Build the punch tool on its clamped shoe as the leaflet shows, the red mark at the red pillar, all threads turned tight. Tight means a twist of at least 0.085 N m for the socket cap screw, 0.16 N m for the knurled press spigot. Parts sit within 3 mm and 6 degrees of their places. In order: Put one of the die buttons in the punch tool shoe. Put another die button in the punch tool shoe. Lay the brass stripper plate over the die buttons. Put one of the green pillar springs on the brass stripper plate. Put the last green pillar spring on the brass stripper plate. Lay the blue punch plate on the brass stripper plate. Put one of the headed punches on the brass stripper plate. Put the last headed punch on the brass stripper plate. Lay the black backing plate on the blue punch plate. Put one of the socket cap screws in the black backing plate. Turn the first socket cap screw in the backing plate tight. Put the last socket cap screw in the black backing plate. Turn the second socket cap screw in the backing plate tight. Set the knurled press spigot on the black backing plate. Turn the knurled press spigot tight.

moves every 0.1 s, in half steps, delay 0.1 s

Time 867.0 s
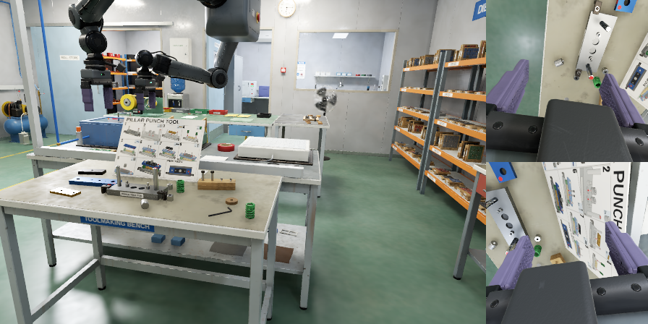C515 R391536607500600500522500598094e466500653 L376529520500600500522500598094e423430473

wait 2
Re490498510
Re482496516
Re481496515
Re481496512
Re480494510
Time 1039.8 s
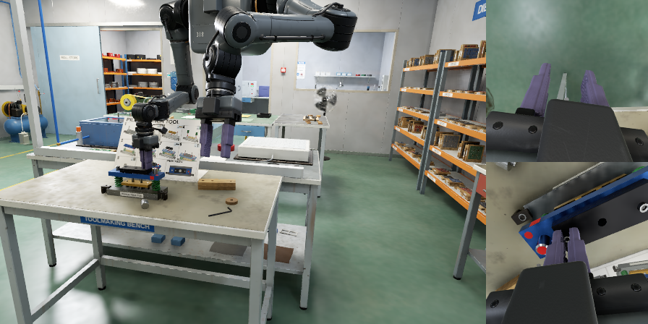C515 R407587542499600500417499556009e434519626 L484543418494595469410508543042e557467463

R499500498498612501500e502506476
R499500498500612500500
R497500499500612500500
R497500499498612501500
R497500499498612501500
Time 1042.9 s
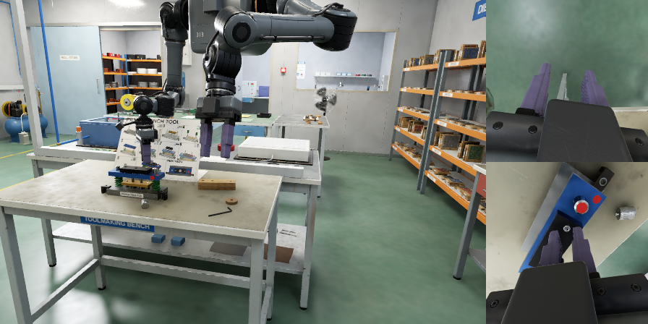C515 R406580542500600500549500413017e420520620 L484543418494595469410508543042e557467463

hold
hold
hold
hold
hold
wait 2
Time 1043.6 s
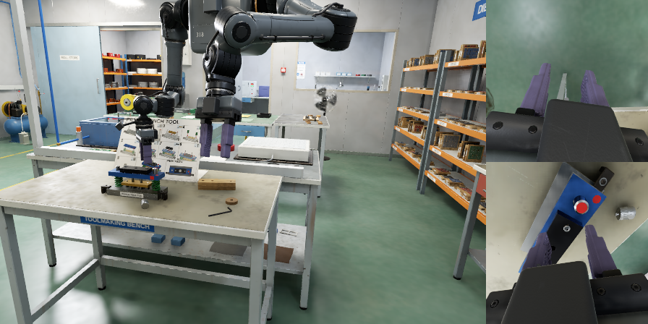C515 R406580542500600500549500413046e420520620 L484543418494595469410508543042e557467463

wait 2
R500498500
R497496495498496501500
R490494487498488501500
R485490479497480502500
R477484469496470505500e501500490
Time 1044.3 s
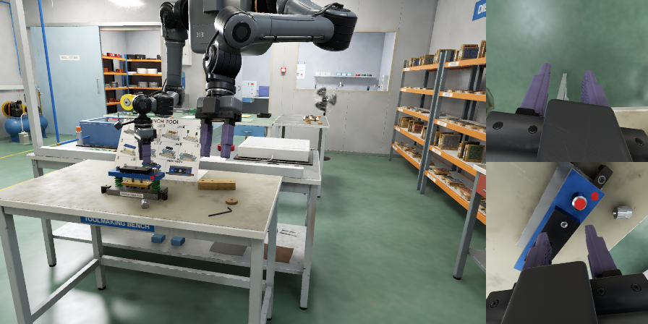C515 R405579540499600499554499416046e419520619 L484543418494595469410508543042e557467463

R472478461494462506500e500500488
R466472455492456507500e500502484
R462466448492448510500e496504481
R458460444492440514500e496502477
R455454440493434516500e496502474
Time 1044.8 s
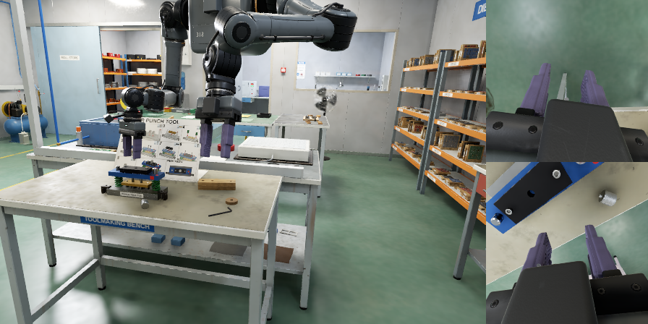C515 R396572528494599491584500446046e419521615 L484543418494595469410508543042e557467463

R451448436492430518500
R451444436492426521500
R449438437494422525500
R449434442497418530500e494502471
R449428444497416534500e497502472
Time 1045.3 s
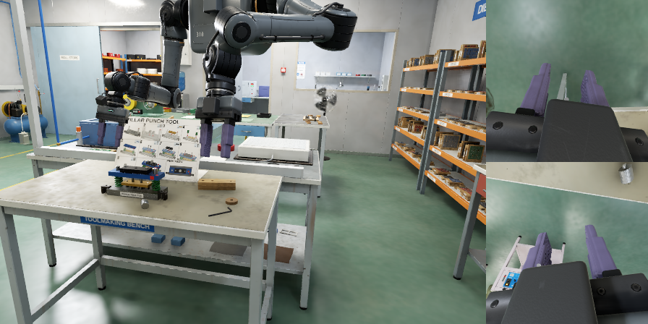C515 R383556510485596478597519515046e416521606 L484543418494595469410508543042e557467463

R452426450499416538500e496500470
R454426453503416540500e495498468
R457426458507418543500e494496466
R461428465508420544500e494496466
R463432473509422546500e495496468
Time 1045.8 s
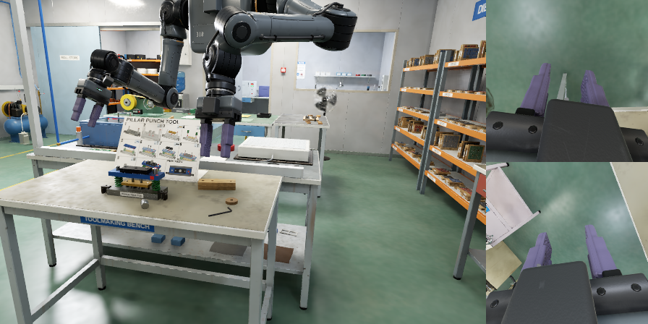C515 R370536497473589463544546577046e414521597 L484542418494595469410508543042e557467463

R466434478511424547500e493496469
R469436483512428548500e492496470
R472444488514434547500e493494469
R475450494516440546500e493494472
R477454497517446544500e492494475
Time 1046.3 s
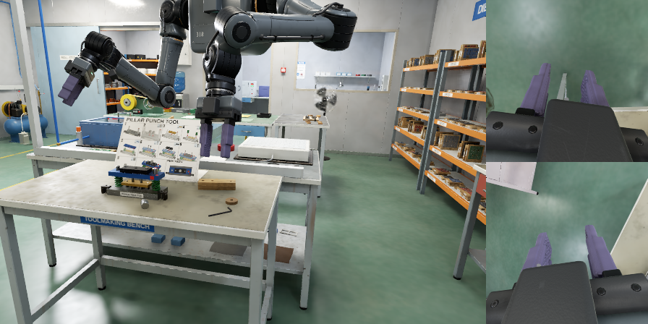C515 R361518492464579451464537586046e413520589 L484543418494595469410508543042e557467463

R480460502515452542500e495494475
R483466503515456537500e497494479
R486472504515462533500e499494482
R488478503512470528500e497494483
R490482503512476523500e498496485
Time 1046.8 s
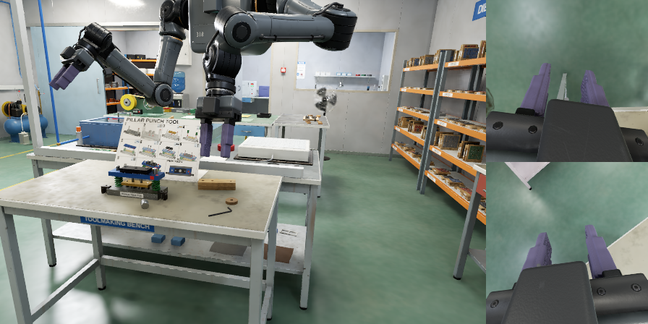C515 R356508493459572445423504563046e411518583 L484543418494595469410508543042e557467463

R493486504508480518500e500496488
R497492502505486513500e500496493
R497496502504494507500e501498497
hold
hold
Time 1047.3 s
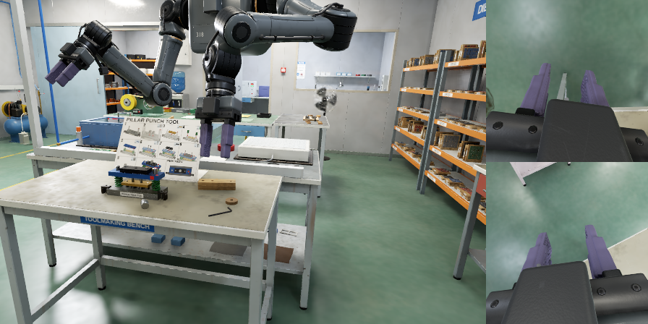C515 R355506493457570443415490552046e411517580 L484543418494595469410508543042e557467463

hold
B499500501
B497501509
B491503523
B485505539
B480506553
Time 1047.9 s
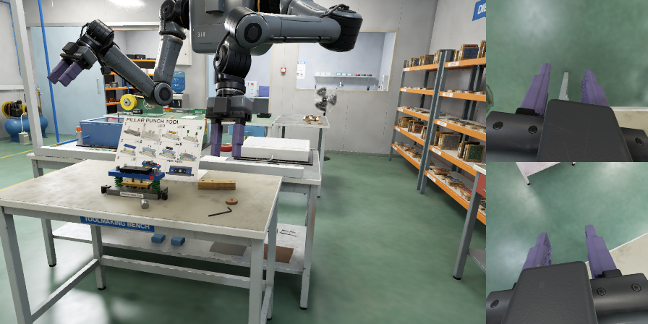C515 R361505489460570441413490548046e412517579 L493542420495595469408508538042e562467467

B476507562
B474507566
B475507566
B477506562
B480505552
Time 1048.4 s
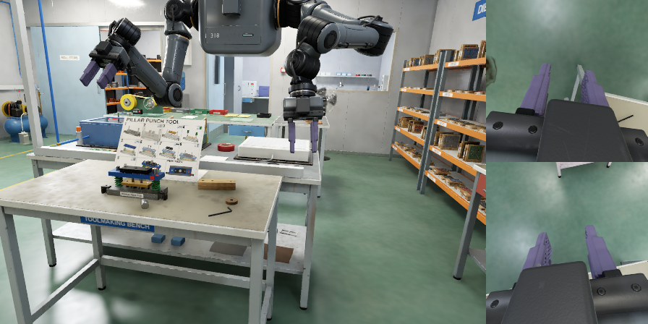C515 R396506472475570434404490526046e424517572 L542543437503595469401508515042e595467497

B485504540
B491503525
B496502511
B497503510
B493506523
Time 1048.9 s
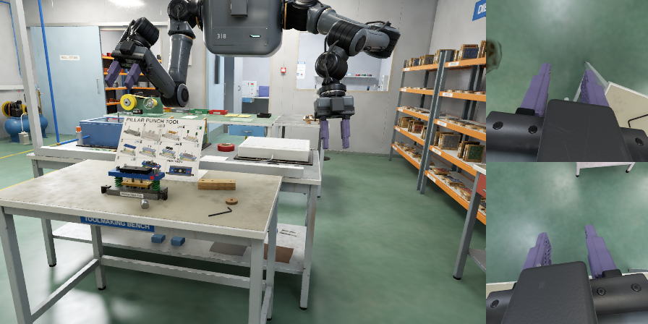C515 R413506467482570431402490515046e431517569 L561543449506595469400508504042e611467518

B488510540
B483513554
B480516562
B479517566
B480516566
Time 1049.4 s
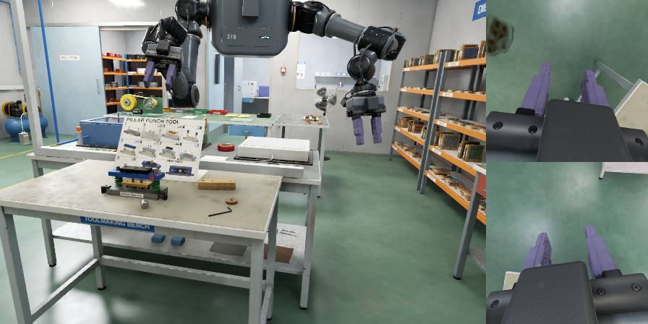C515 R446506461496570429401490497046e443517565 L595543470512595471401508485042e629467544

B481514562
B484513552
B488510540
B492506525
hold
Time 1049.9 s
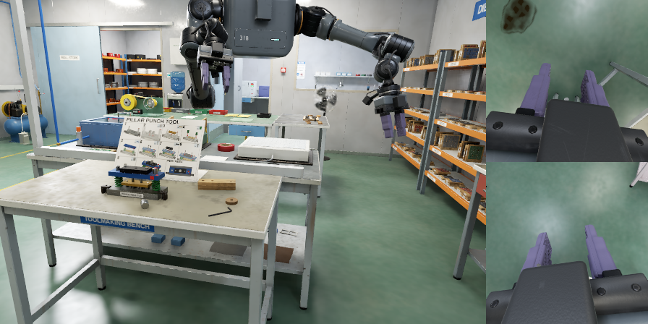C515 R483506462510570430403490477046e460517562 L627543500517595474406508466042e646467582

hold
hold
hold
hold
hold
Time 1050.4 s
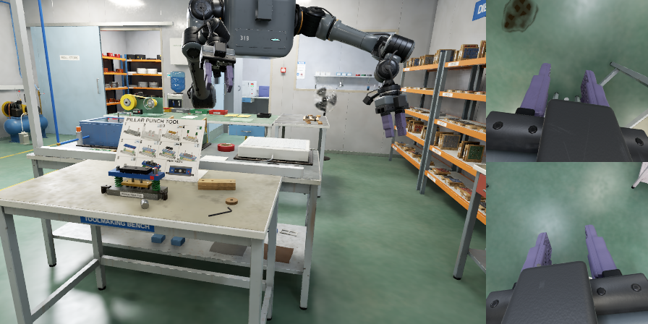C515 R483506462510570430403490476046e461517562 L627543501518595474406508466042e646467585

hold
R500502500
R497512497503500503500
R490528491509500505500
R485546486514498508500e495500497
R479566484522498512500e486500498
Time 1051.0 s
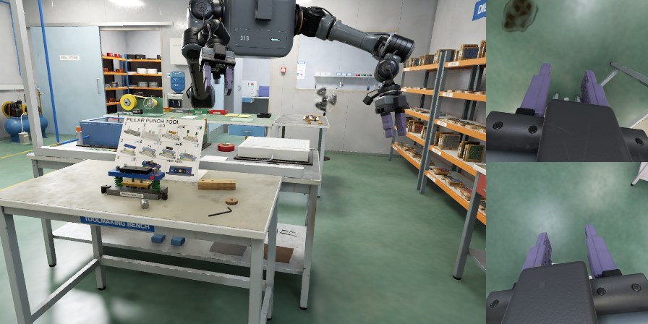C515 R482509461509573432404489476046e460517562 L627543501518595474406508465042e646467585

R469586485527498515500e480498497
R459600489533496517500e475498493
R449616499538496519500e475496493
R438628508542496520500e469496492
R426634522546496521500e467496491
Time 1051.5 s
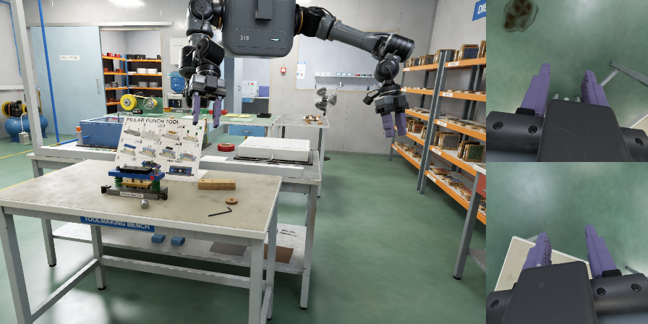C515 R473534457499590455407483469046e455517560 L627542501518595474406508465042e646467585

R415634537550498522500e467496491
R407630554551498520500e465494491
R401622569552498516500e467494491
R398610580552500514500e469492492
R400594587551502512500e469492492
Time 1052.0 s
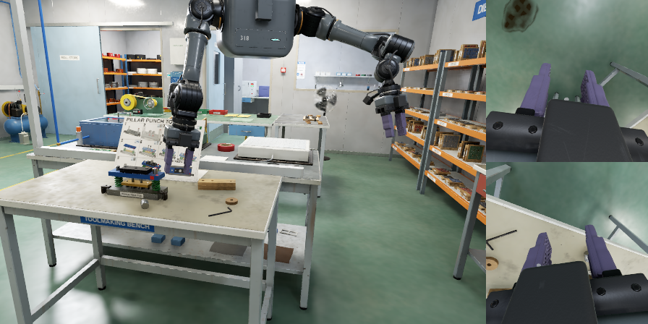C515 R449571469482598501411484458046e446515557 L627543501518595474406508465042e646467585

R403576590545504508500
R412560590542504507500
R421546585536504505500
R434532576530506504500
R448522563524506504500e487494494
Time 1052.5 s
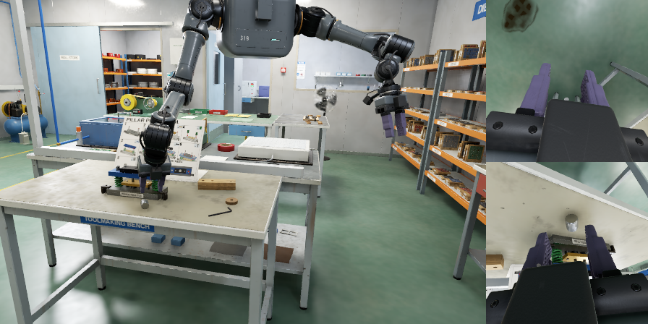C515 R423591493475587543410496456046e438513555 L627543501518595474406508465042e646467585

R463512546516504502500e493494494
R478506529510502501500e495496497
R491502512
R498500501
hold
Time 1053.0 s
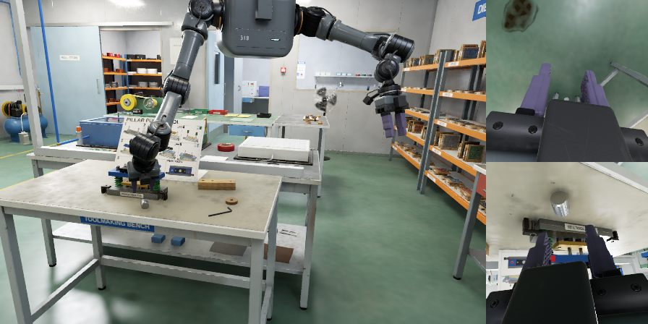C515 R413595504475580555409500459046e436512555 L627543501518595474406508465042e646467585

hold
R501524502500508500500
R502550507500514500500
R503556513500512500500
R499552518500508500500
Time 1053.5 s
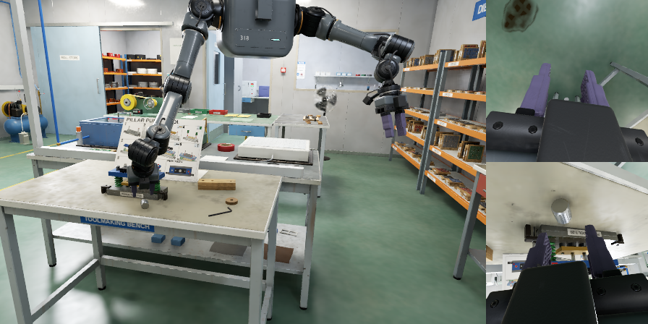C515 R414600505478580557407500464046e438510551 L627543501518595474406508465042e646467585

R494546521
R495536519
R496524515
R495514511
R497506505
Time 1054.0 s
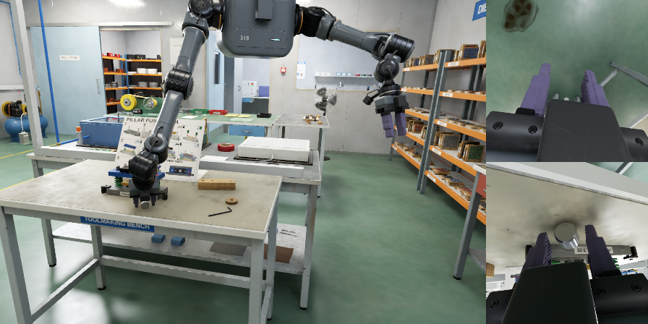C515 R413611511480579557406500467046e441507543 L627543501518595474406508465042e646467585

hold
hold
R500500500500502500460
R500500500500502500460
R500500500500500500460
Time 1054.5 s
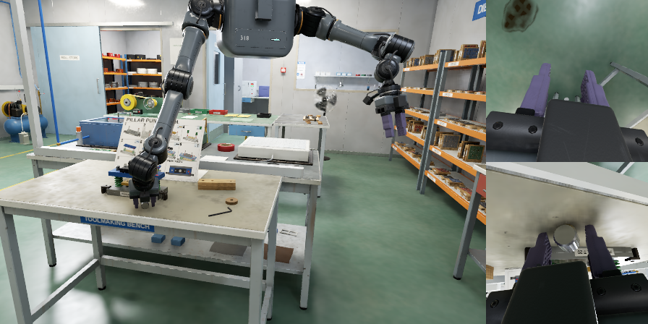C515 R412612511481580557405500468046e440506543 L627543501518595474406508465042e646467585

R500500500
R500500500500500500461
hold
hold
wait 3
R498474499499498502500
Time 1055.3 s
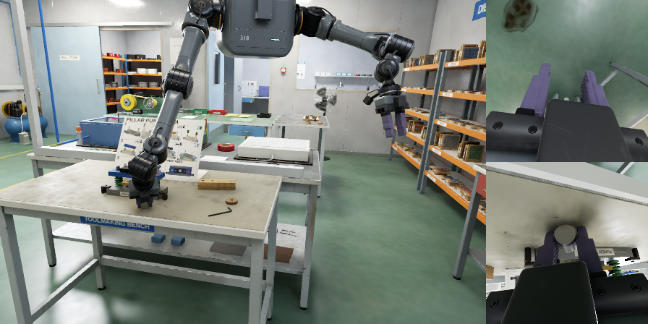C515 R412612511481580557405500468027e440506543 L627543501518595474406508465042e646467585

R502448499498496499500e492544575
R525454509505488483500e496532561
R550472507509476465500e505518536
R568486510511466451500e519514524
R579494513512460441500e526512517
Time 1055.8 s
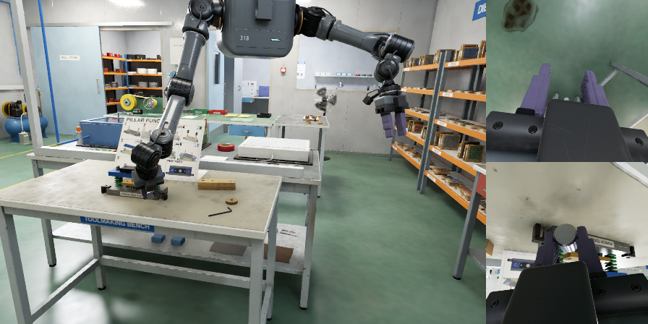C515 R421603512489581558415523452027e441514557 L627543501518595474406508465042e646467585

R583498514508456438500
R583498514504456437500
R584498512501458436500
R584498512498460437500
R582498512494460438500
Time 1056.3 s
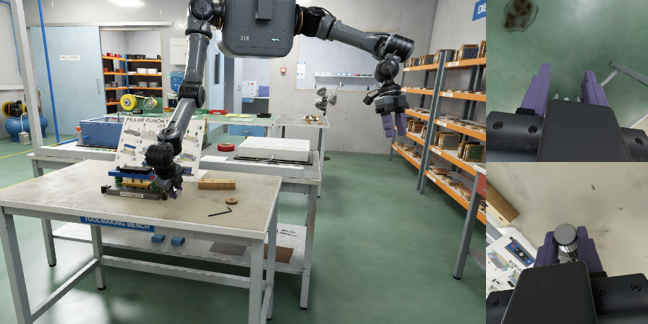C515 R443602516510578561462560430027e449517561 L627543501518595474406508465042e646467585

R582496512490460437500
R582496512488460437500
R584496512486460436500
R584496510482462437500
R584498512478464436500
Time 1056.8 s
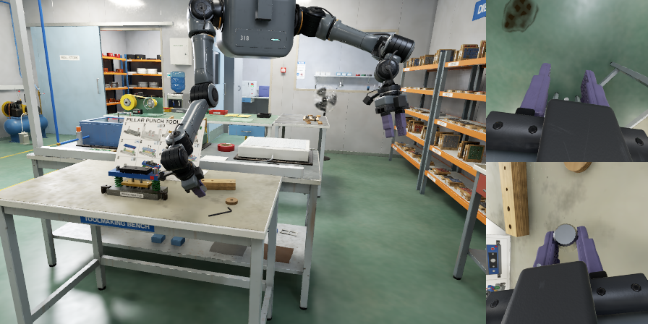C515 R466602520532572562530554421027e462517563 L627543501518595474406508465042e646467585

R582498512475466437500
R580496509473468439500
R568496508475472448500
R552496506480480459500
R528498503488490476500
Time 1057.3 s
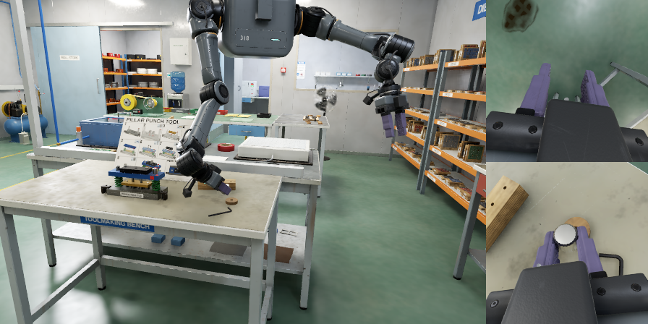C515 R487601523552562559571507430027e472516562 L628543501518595474406508465042e646467585

R510498503496496493500
hold
hold
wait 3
R499500498
hold
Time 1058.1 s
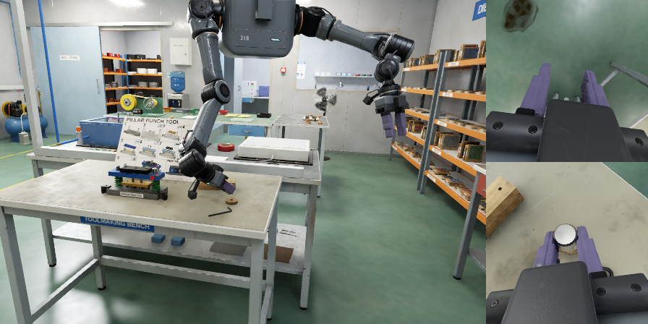C515 R489601523554561558574500432027e473515562 L627543501518595474406508465042e646467585

hold
hold
R508506510
R514514518
R514526518
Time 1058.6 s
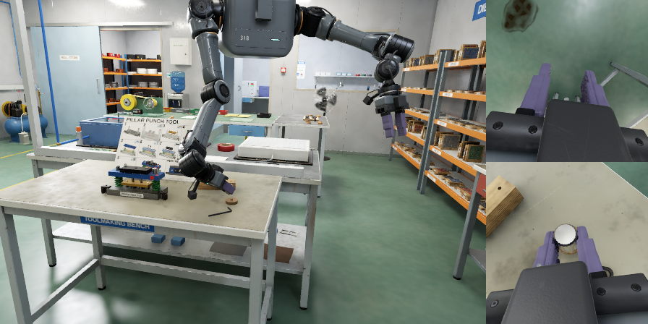C515 R489601524554561558574500432027e473515562 L627543501518595474406508465042e646467585

R510532511
R503524505
R500516500498500501500
R500512500
R500510500
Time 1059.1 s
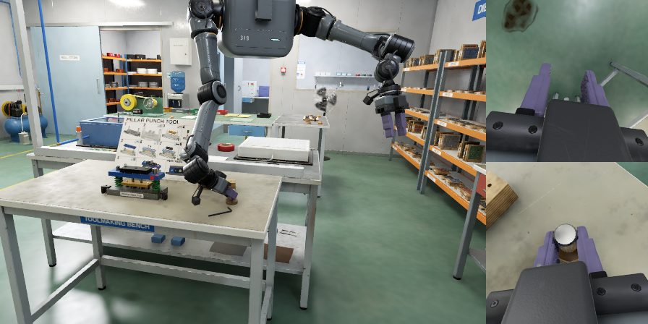C515 R492608527553562558574500432027e469516561 L627543501518595474406508465042e646467585

R500506500
hold
hold
R500502500500500500510
hold
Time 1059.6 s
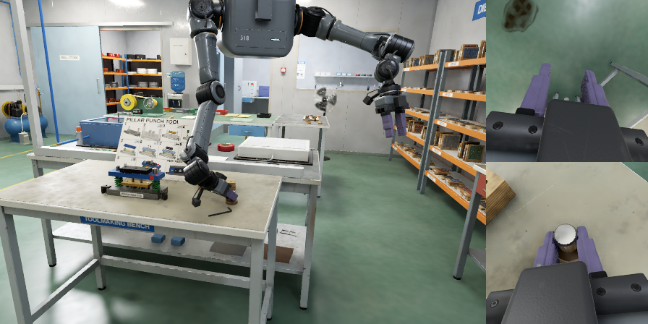C515 R492609527553561558574500432027e468516560 L627543501518595474406508465042e646467585

hold
R500502500
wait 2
R498500499
R490488489
R479476478
